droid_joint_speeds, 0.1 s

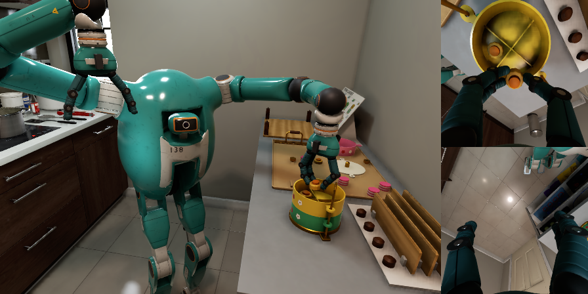R joints 109 95 -56 119 129 -113 -31, 288 -301 357, 0 0 -100, 0 100 0, 126, tips 0 -75 146, 12 74 147, -12 74 147. L joints 94 51 -72 72 -85 93 46, 564 204 150, 0 0 -100, 100 8 0, 23, tips 0 22 145, 12 -15 147, -12 -21 146. Torso joints 481. Base. Camera 984 -420 519, -77 52 -36, 55 83 3

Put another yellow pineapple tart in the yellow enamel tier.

[0.00, -0.01, 0.00, 0.00, 0.00, 0.00, 0.00, 0.00, 0.000, 0.000, 0.000, 0.000, 0.000, 0.000, 0.000, 0.000, 0.000, -0.15, 0.01, -0.03, 0.09, -0.07, -0.15, 0.04, 0.94, 0.000, 0.000, 0.000, 0.000, 0.000, 0.000, 0.000, 0.000, 0.000, 0.000, 0.000, 0.000, 0.00]
